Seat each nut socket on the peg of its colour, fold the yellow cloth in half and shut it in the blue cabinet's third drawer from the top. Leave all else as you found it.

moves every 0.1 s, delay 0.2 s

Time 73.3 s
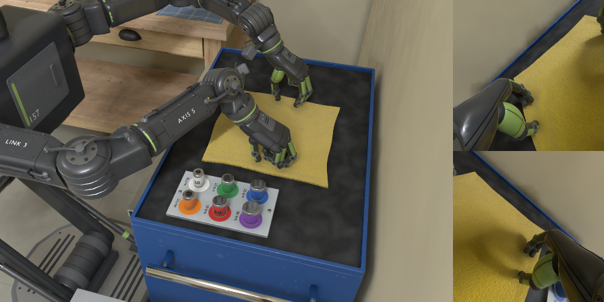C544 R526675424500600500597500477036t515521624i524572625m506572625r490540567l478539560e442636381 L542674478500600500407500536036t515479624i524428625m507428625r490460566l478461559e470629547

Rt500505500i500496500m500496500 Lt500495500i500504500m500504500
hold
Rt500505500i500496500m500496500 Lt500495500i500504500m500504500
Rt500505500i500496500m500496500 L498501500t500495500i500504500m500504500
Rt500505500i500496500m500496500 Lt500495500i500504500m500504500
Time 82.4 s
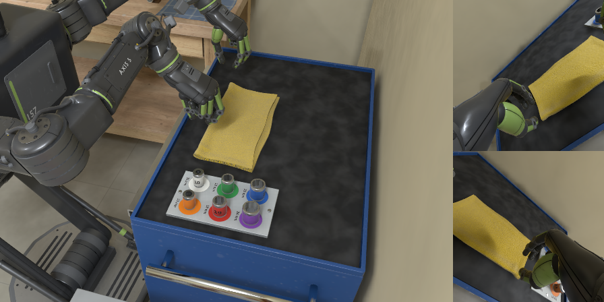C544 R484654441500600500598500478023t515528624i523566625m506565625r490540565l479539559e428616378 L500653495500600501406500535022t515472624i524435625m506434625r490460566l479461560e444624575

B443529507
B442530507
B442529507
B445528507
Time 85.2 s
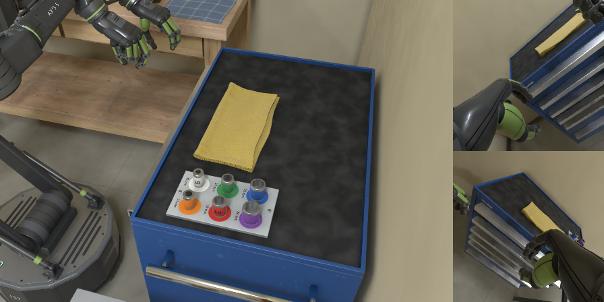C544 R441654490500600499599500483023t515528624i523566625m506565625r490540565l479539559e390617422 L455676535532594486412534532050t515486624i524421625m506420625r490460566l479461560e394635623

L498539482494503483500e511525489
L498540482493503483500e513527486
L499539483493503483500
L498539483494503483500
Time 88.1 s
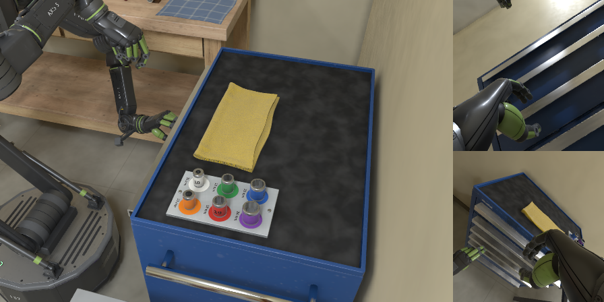C544 R441654490500600499599500483023t515528624i523566625m506565625r490540565l479539559e390617422 L466737511584531456473595514047t515483624i524421625m506421625r490460566l479461560e404689581

L529494492500501500500t500497500i500505500m500504500r500500501
L527494493500501500500t500496500
L520494494i500505500m500504500
Lt500496500i500505500m500504500
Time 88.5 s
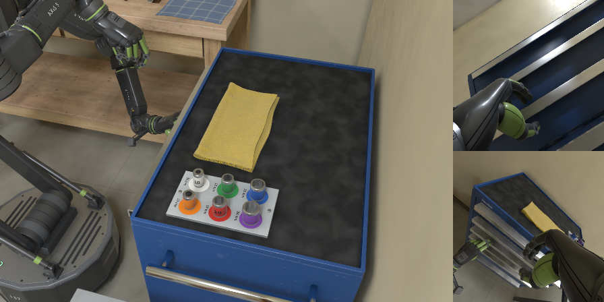C544 R441654490500600499599500483023t515528624i523566625m506565625r490540565l479539559e390617422 L479736507584531454473595515040t515480624i524425625m506425625r490460566l478460560e407688574

Li500505500m500502502
L502500500t500496500i500505500m500502502
Lt500496500i500505500m500502502
Lt500496500i500505500m500502502
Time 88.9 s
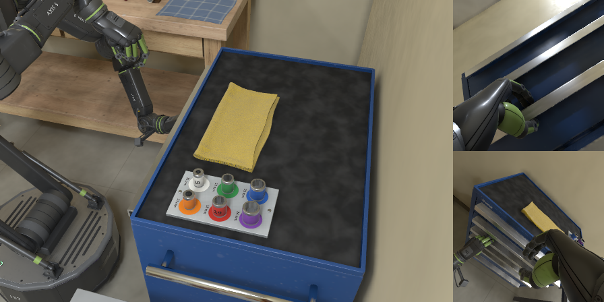C544 R441654490500600499599500483023t515528624i523566625m506565625r490540565l479539559e390617423 L482734506583530454474595515028t515475624i524432625m506432624r490460566l478460560e407688573

Lt499500500i500505500m500502502
Lt500499500i500501500m500498501
Lt501485496i499505498m500503499r500500498l501500499
Lt503472490i498511496m499509496r500500497l501500497
L496500501t504465485i497516494m499514494r500500497
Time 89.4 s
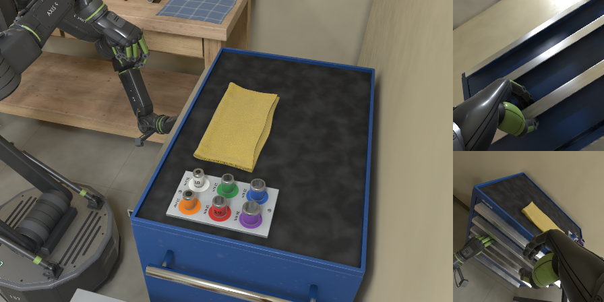C544 R441654490500600499599500483023t515528624i523566625m506565625r490540565l479539559e390617423 L482735506584530454474595514022t515473624i524436625m506435624r490460566l479460560e407688573

L487499504t503467486m499515494r500500497l500500497
L474499508i498517494r500500497e498495520
L461498511r500500497l500500498e496494526
L451498514501501501500r500500497l501499498
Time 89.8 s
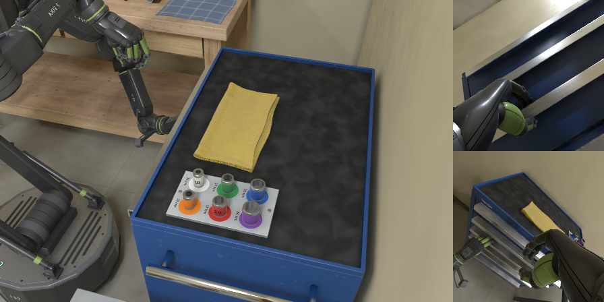C544 R442654490500600500599500483023t515528624i523566625m506565625r490540566l479539559e390617422 L480735507584530454474596514019t515470624i523436625m506436624r490460562l479460556e407688575

L448498515
L450499515r500499497l500499498
L451499515
L451499516e488497523
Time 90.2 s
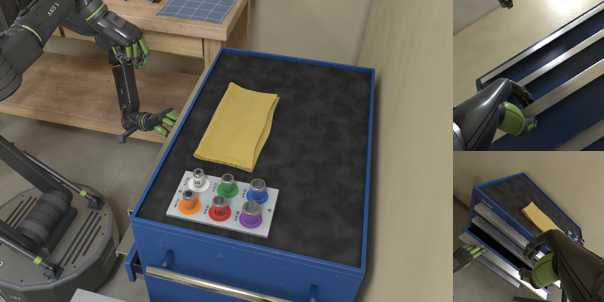C544 R441654490500600499599500483023t515528624i523566625m506565625r490540565l479539559e390616422 L461735512584529453474596514018t516470624i524437625m506437624r490460559l479459554e402688587

L451498516r499499499l500499498e488497521
L450498517e487499520
L450498517e486500518
L450498518r500499499
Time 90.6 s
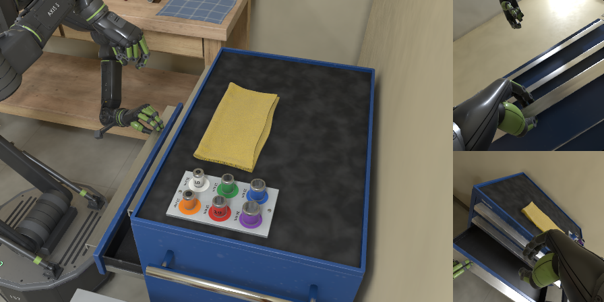C544 R441654490500600500599500483023t515528624i523566625m506565625r490540565l479539559e390617422 L439735518583529453475596514018t516470624i524437625m506436624r490458557l478458551e397688594

L451498518
L454498517
L458498516e479502517
L464498515e478502516
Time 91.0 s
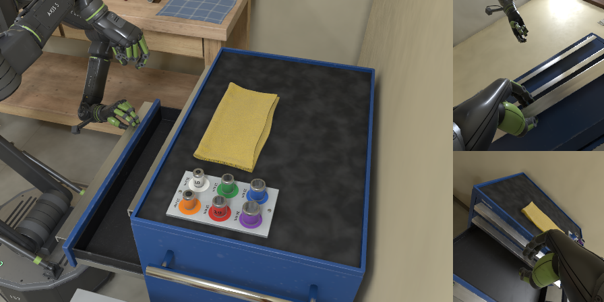C544 R441654490500600500599500483023t515528624i523566625m506565625r490540565l479539559e390617422 L422735524583529453475596514018t516470624i524437625m506436624r490458556l478458551e390690600

L471498513e480501515
L482498510e486499512
L492498507
hold
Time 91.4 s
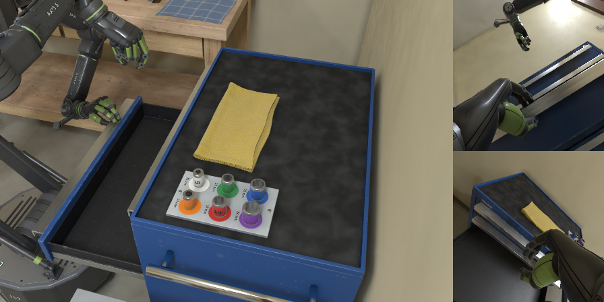C544 R441654490500600500599500483023t515528624i523566625m506565625r490540565l479539559e390617422 L408735528583529453475596514018t517470624i524437625m507436624r490458556l478458551e382692604

hold
hold
Lt500483495i498509497m499507497
Lt500501500i500501500m500501500
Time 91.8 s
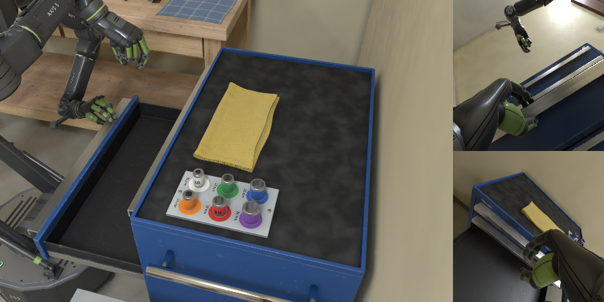C544 R441654490500600500599500483023t515528624i523566625m506565625r490540566l479539559e390617422 L407735528583529453475596514019t517470624i524436625m506437624r490458556l478458551e381692604

Lt500502500i500498500m500498500
Lt499503500i500496500m500495500
Lt499509500i500489500m500489501r500501502l500501501
Lt498510500r500503503l501503503
Lt498507500i499494500r500501506l500501504
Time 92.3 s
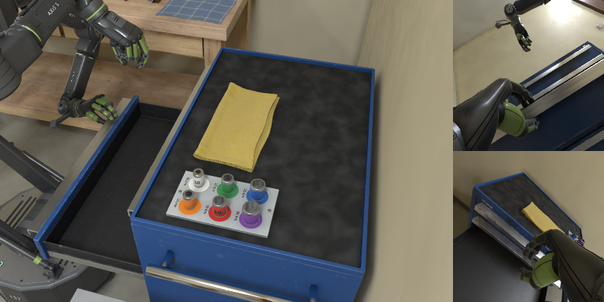C544 R441654491500600499599500483023t515528624i523566625m506565625r490540565l479539559e390617423 L407735529584530454474595515030t517476624i525431625m506431624r490458556l478458551e381691605

Lt499502500r500501504l500501503
Lr500500503l501501505
Lr500500502l501501504
L494499501r500500502l501500504
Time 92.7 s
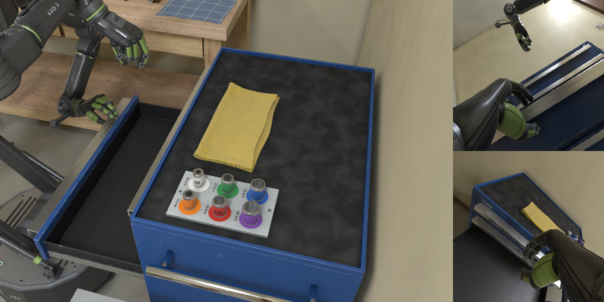C544 R441654490500600499599500483023t515528624i523566625m506565625r490540565l479539559e390617422 L407735529583531454473595515042t515482624i524425625m506425625r490460562l478461556e382691605

L484499504r500500502l500500502
L479495506r500500502
L481489505r500500502e488496511
L488478502e491490516
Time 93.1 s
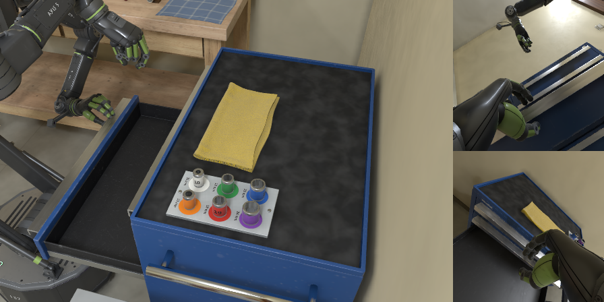C544 R441654490500600499599500483023t515528624i523566625m506565625r490540565l479539559e390617422 L402734531583531454473595515042t515482624i524425625m506425625r490460565l479461560e379691606

L498464500500501501500
L512458495501500503500
L526460491503500505500
L537466488504499507500
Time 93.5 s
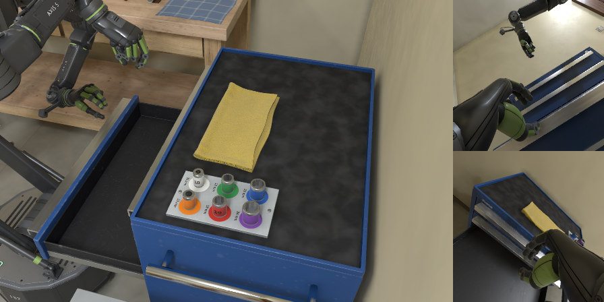C544 R441654490500600499599500483023t515528624i523566625m506565625r490540565l479539559e390617422 L402721531583533454471594516042t515482624i524425625m506425625r490460566l479461560e379684614

L543471487505499509500
L545474486505499510500
L545474485505499510500e519477503
L545474485505499510500
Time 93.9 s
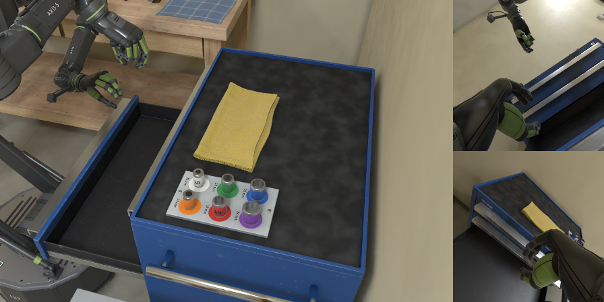C544 R441654490500600499599500483023t515528624i523566625m506565625r490540565l479539559e390617422 L419709526578547458459588522042t515482624i524425625m506425625r490460566l479461560e385674618

L546474485506499511500
L545474485506498511500
L544473485505498511500
R502499494t500497500i500503500m500504500 L544472484505498511500t500495500i500505500m500504501e525482489
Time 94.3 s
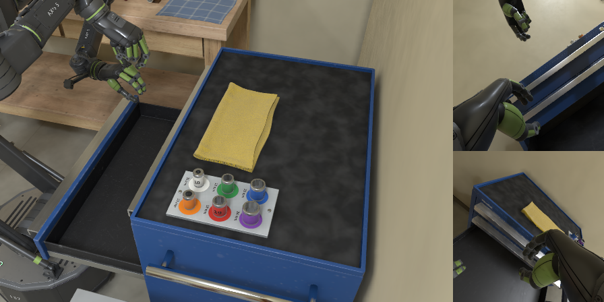C544 R441654490500600499599500483023t515528624i523566625m506565625r490540565l479539559e390617422 L438699520570562464445579528042t515482624i524425625m506425625r490460566l479461560e393666617

R509500485500500499500 L544470483506498511500e529479485
R517502473500501498500 L543469481506498512500t500495500i500505500m500505500e530479481
R523503464500501497500 L542469481505498512500t500498500i500502500m500502500e529478478
R527503458500501497500 L540468481505497512500t500491498i500505499m500505498r500500498l500499498e529476475
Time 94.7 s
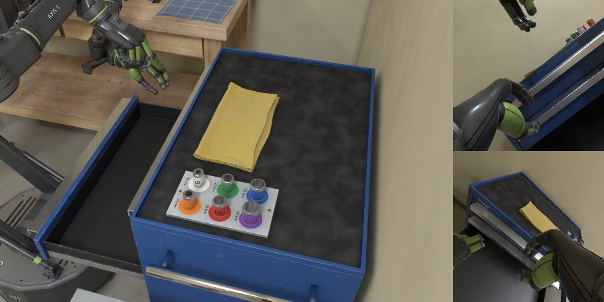C544 R445655485501600499598499483029t515525624i523569625m506569625r490540566l479539559e389618419 L456688513559575471432566533033t516478624i524430625m506429626r490460566l479461560e404658611

R529503456499502497500 L539466481506497513500t500498500i500502500m500502500r500499500l501500500e529474470
R530504455499502496500 L538466480506497513500t499501500i500499500m500499500r500500501e527473469
R530504455499501496500 L538466480505497513500m500498501r500500501l500500501e525471466
R529504455500501496500 L537467479505497513500e523471462
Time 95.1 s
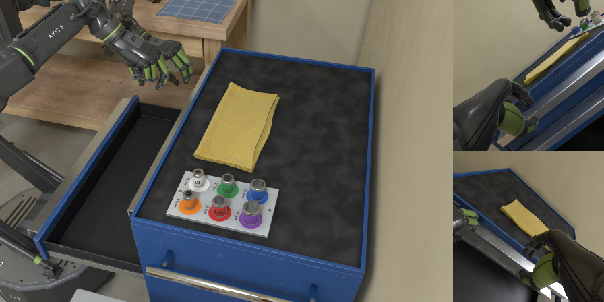C544 R460657464506600498598494480029t515525624i523569625m506569625r490540566l479539559e385621411 L475673504543588481419547536028t515475624i524432625m506431625r490460566l479461560e416647599

R529503455500502496500 L537467479505497512500e521472458
R529503456499502496500 L536471480505498512500
R528504458499502497500 L535477483505498513500
R524503464500501497500 L529487487505498512500
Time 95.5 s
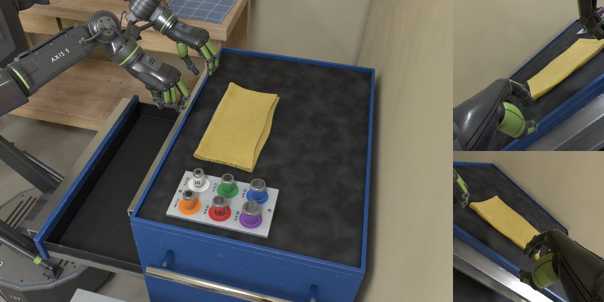C544 R472659447510599497597490479029t515525624i523569625m506569625r490540566l479539559e383625406 L489662496528595489412530536030t515476624i524431625m506431625r490460566l479461560e425635582

R518502472500501497500 L520497492504499509500
R510500483 L511503496502500506500
R504498494
R500498500
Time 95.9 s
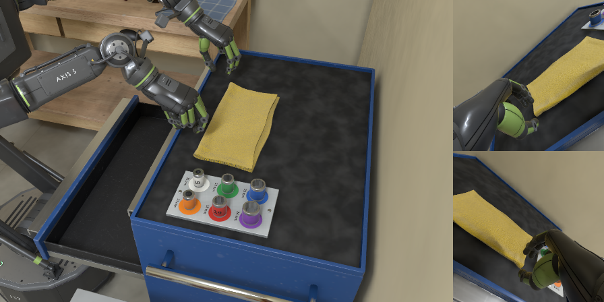C544 R481660434513599497596487477029t515525624i523569625m506569625r490540566l479539559e383628406 L499660491513599495408514536030t515476624i524431625m506431625r490460566l479461560e428630567

L499499502
hold
hold
hold
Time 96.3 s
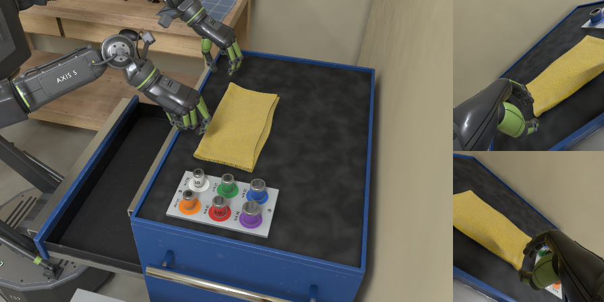C544 R481660434513599497596486477029t515525624i523569625m506569625r490540566l479539559e383628406 L499660492513599494408514536030t515476624i524431625m506431625r490460566l479461560e428630567

R499499501 L499500500
R499499502
hold
hold
hold
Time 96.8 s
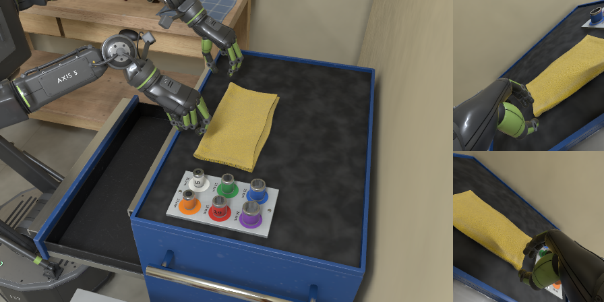C544 R481660435513599497596486477029t515525624i523569625m506569625r490540566l479539559e383628406 L499660492513599494408514536030t515476624i524431625m506431625r490460566l479461560e428631567

R504507501 L503506498
R509515502 L507514494501500500500
R510521503 L508519493
R508521502e505508507 L507518495
R504518502 L504517497
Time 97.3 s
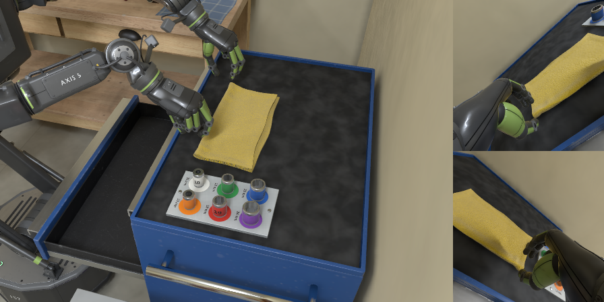C544 R484666436513599497596487477029t515525624i523569625m506569625r490540566l479539559e385631409 L502665490513599495408514536030t515476624i524431625m506431625r490460566l479461560e428633563

R501515501 L501514498
R500515500 L499514500
R500514500 L499513501
R499508500 L499508501
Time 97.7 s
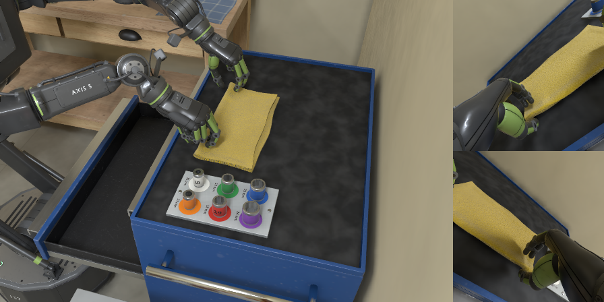C544 R486673436513599497596486478029t515525624i523569625m506569625r490540566l479539559e386634409 L503672489513599495408514536030t515476624i524431625m506431625r490460566l479461560e428636562

hold
R499501500t500499501 Lt500500501
Ri500500501
Rt500503501i500497501m500496501 Lt500497501i500504500m500505500
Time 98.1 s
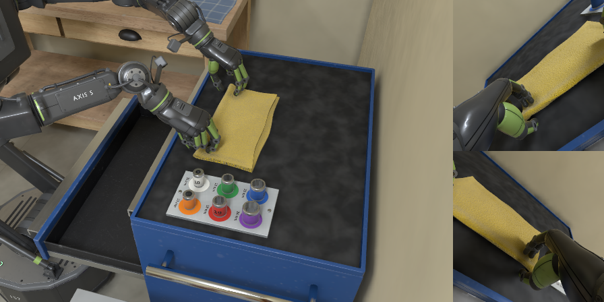C544 R486675436514599497596486477029t515525624i523569625m506569625r490540566l479539559e386635410 L503673489513599495408514536029t515475624i524431625m506431625r490460566l479461560e428637562

R500502500t500504500i500496500m500495500 L500503500t500496500
R501502500t500505500i500494500m500495500 L501502500t500495500i500505500m500506500
R502502500t500505500i500494500m500494500 L502502500t500494500i500505500m500506500
R501502500t500504500i500494500m500495500 L501501500t500495500i500505500m500506500
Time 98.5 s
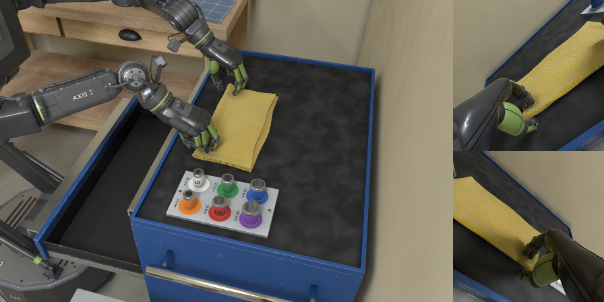C544 R486675436514599497596486477020t515529624i524564626m506565625r490540566l479539559e386635410 L503673489513599495408514536021t515472625i524435625m507436626r490460566l479461560e428637562

R501502500t500504500i500494500m500494500 L500501500t500495500i500505500m500506500
R500502499t500505500i500493500m500494500 L500501500t500494500i500505500m500506500
R500502499t500505500i500493500m500494500 L500501500t500495500i500505500m500506500
R500502500t500506499i500493499m500494499 L500501500t500494500i500505500m500506500
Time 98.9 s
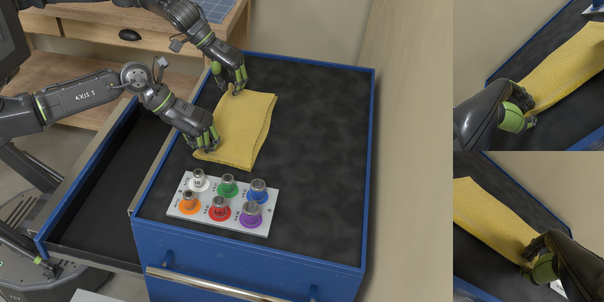C544 R487675436514599497596486477010t515533625i524557626m507558626r490540566l479539559e386635411 L504673488513599495408514536008t515465625i524441626m507442626r490460566l479461560e428637561

R500502500t500506499i500492498m500493499 L501502500t500493499i500506500m500507499
R500502500t500505500i500493499m500494500 L501502500t500492499i500506500m499507499
R500503500t500505500i499494499m499494500 L500502500t500496499i500507499m499502499
R500503500t500509497m499495497 L500503500i500507498
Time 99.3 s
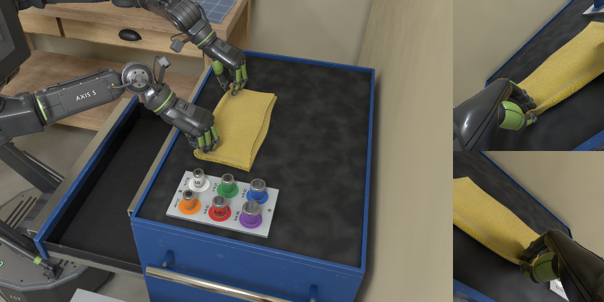C544 R488675435514599497596486477002t515536625i525552626m507554626r490540566l479539559e387635411 L505673488513599495408514536003t515465626i524446626m507446627r490460566l479461560e429637560

Rt502524490i496488495m498487493r500500498l500501498 L501503500t501481494i498508497m499509496r500500499l500500499
Rt504536483i494482492m498482490r500500497l501500497 Lt502468487i495513494m499515492r500500497l501500497
R499503499t505538481i493481491m499481489l501501497 Lt504459480i494517492m498519490
R499502499r500500497l501501497 L499501501t504461480i495518491r500500497l501499497
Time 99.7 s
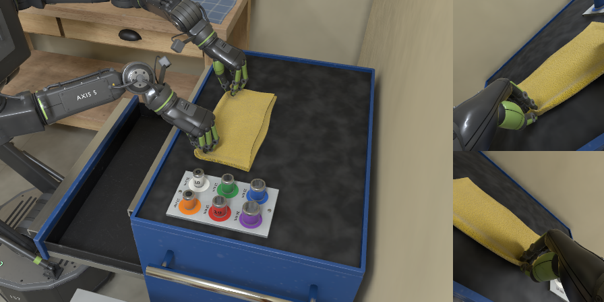C544 R489675436514599497596486478000t514537625i524550626m505552626r490540564l479539558e387635412 L505673488513599495408514536000t516463626i524449626m505449625r490460565l479461558e429637559

R499496499r500500497 L499496502r500500497
R499489499l500500498 L499488502i496519491m498517490r500500497l500500498
R499480500r500500497l500500498 L499479501r500500497l500500498
R498471500i493483492l500500498 L499471500t504461480l500500498e499482496
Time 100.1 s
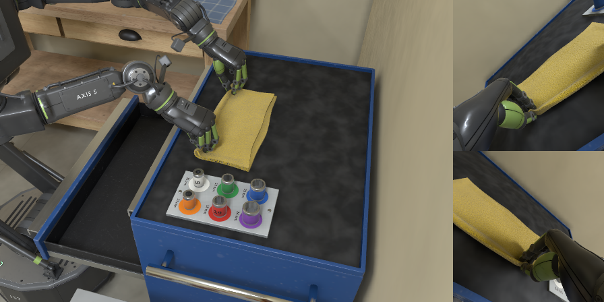C544 R489673435513599497596486477000t515537625i525549625m506552626r490540560l479540555e387634412 L506671488513599495408514536000t516462625i523448626m507449625r490460561l479460555e428636559

R497467501r500501497l500501498 L498468500r500499497l500499498e499482494
R497470501 L498470501l500499498e498486495
R498483500l500501499 L498482501l500499498
Ri494482491r499501499l500501499 Lr500499499
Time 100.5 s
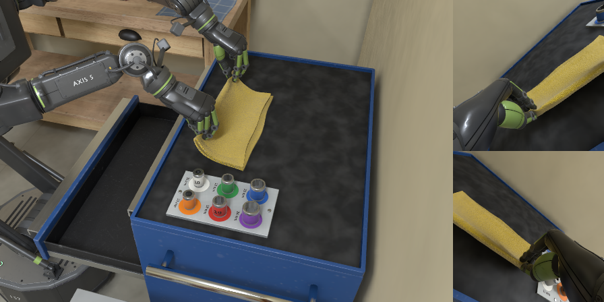C544 R488662435513599497596486477000t514538625i524549625m506552626r491541557l479541552e387629413 L505660488513599495408514536000t516462625i523448626m506449625r490459558l479459552e428630558

Ll500499499
Rr499501499 Lr499499499
Rr500501499 Lr499499499
hold
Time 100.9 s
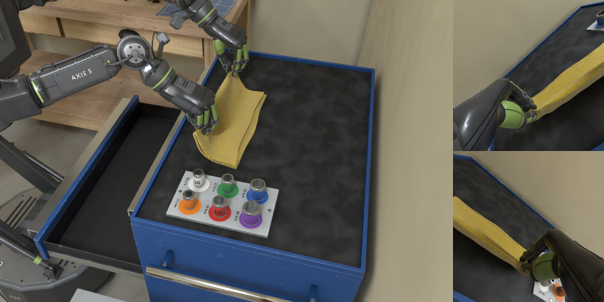C544 R489660435513599497596486477000t514538625i524549625m506552626r490542556l478542551e387628413 L506658488513599495408514536000t516462625i523448626m506449625r490458556l478458551e428628558

hold
Lr500499500
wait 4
R498486501 L498487500
R498473501 L498473500
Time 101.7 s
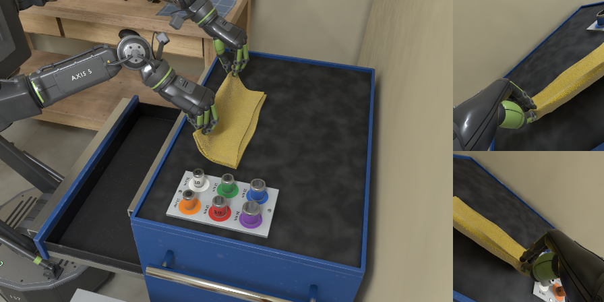C544 R489660435513599497596486477000t514538625i524549625m506552626r490543556l478542551e387628413 L505658488513599495408514536000t516462625i523448626m506449625r490457556l478458551e428629558

R498462500e502479510 L498461501
R497457500 L498457501
R493455502 L493455501
R486459504 L486459504
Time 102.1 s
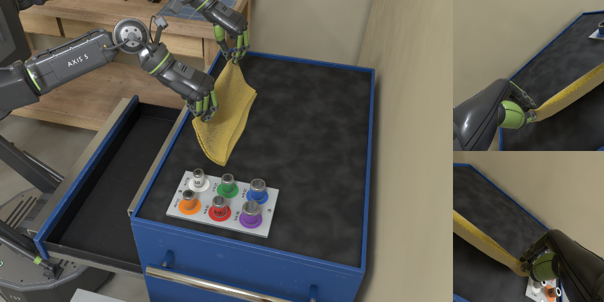C544 R489646435514599497596486477000t514538625i524549625m506552626r490543556l478542551e388620416 L505644488513599495408514536000t516462625i523448626m506449625r490457556l478458551e427622555

R472472507 L471472507
R459485511 L458486511e498495536
R452495513 L451495513e497499540
R451498514e478498472 L450499513e495502537
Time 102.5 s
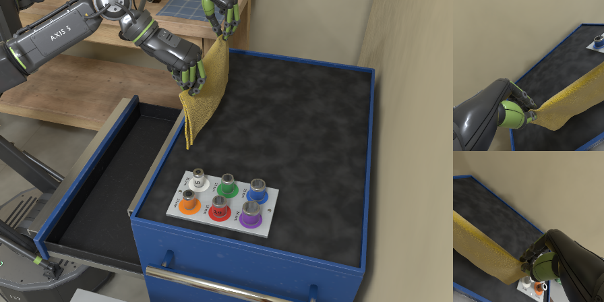C544 R476634439514599497596486477000t514538625i524549625m506552626r490543556l478542551e383615410 L492632492514599495408514536000t516462625i523448626m506449625r490457556l478458551e426616562

R451505513e479500475 L450505513e495504533
R453513512e481504478 L452511512e495505530
R459524511e484509480 L457522511
R467536510 L463534509
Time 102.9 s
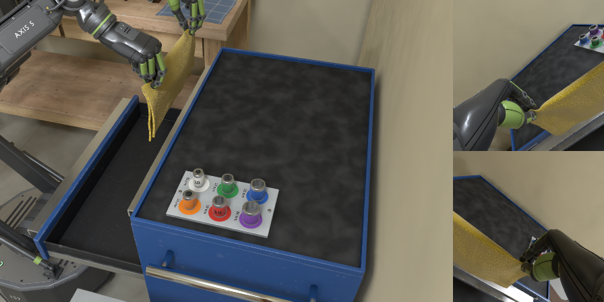C544 R458636444514599497596485477000t514538625i524549625m506552626r490543556l478542551e374615399 L474634497514599495408515536000t516462625i523448626m506449625r490457556l478458551e424617578

R478546507500499501500 L474545507
R487552504 L484551505
R494554502500500500500 L491554502
R497554501e499525495 L494554501e500525506
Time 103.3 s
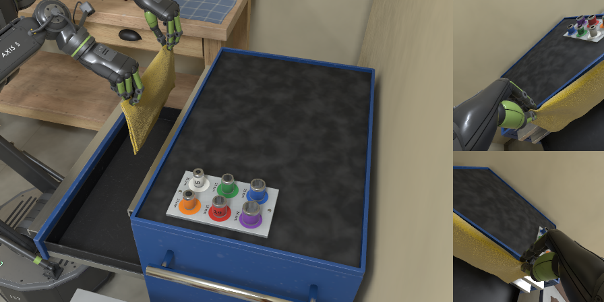C544 R447655447514599497596486478000t514538625i524549625m506552626r490543556l478542551e370623393 L463652500514599495408514536000t516462625i523448626m506449625r490457556l478458551e423626586

R497553500e499524497 L496555501e500524506
R497553500e500526498 L496554501e499525504
R497554501e501528499 L496554501e498526504
R497553501e500527501 L497554502e498526502
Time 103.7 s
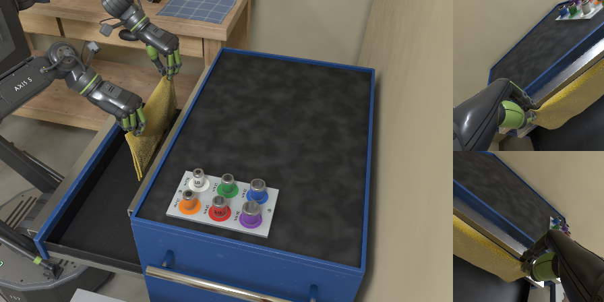C544 R446681447514599497596486478000t514538625i524549625m506552626r490543556l478542551e369634391 L461678500513599495408514536000t516462625i523448626m506449625r490457556l478458551e422636588

R497552501500500500500e500527502 L497553502e498525499
R496550500e500525503 L496551502
R494545501 L494546502
R491540502 L491541503
